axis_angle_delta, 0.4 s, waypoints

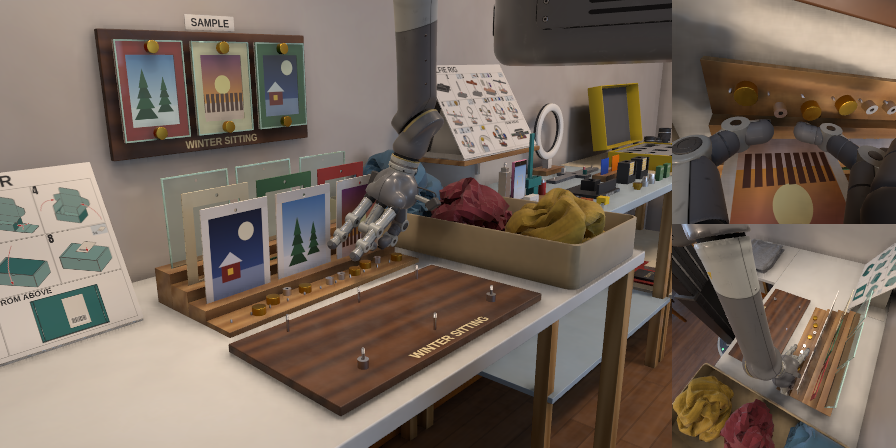R 543 -376 44, 29 11 -95, 12 98 15, 20, tips 0 -23 158, 30 125 157, 0 20 160, -30 121 160. Camera 16 666 401, 50 -83 -25, -86 -51 -3

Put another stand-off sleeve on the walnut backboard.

position: -0.1 0.0 -2.3; rotation: 0.54 -0.84 0.01 0.5; gripper: 2.0; thumb: 0.0 0.0 0.0; index: 0.0 -0.1 0.1; middle: 0.0 0.0 0.0; ring: 0.0 0.4 -0.4
